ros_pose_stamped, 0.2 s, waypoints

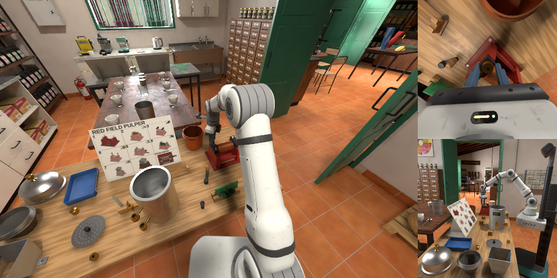R 640 146 152, 1 0 -100, 94 -33 1, 36. Base. Camera 8 152 719, 75 2 -66, 2 -100 0
pose: {position: {x: 0.6395, y: 0.1463, z: 0.1521}, orientation: {x: 0.815, y: 0.580, z: 0.003, w: 0.002}}
gripper: {position: 0.0362}
base: {forward: 0.0000, left: 0.0000, turn_left: 0.000}

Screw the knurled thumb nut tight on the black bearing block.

pose: {position: {x: 0.6400, y: 0.1464, z: 0.1523}, orientation: {x: 0.637, y: 0.771, z: 0.001, w: 0.004}}
base: {forward: 0.0000, left: 0.0000, turn_left: -0.001}
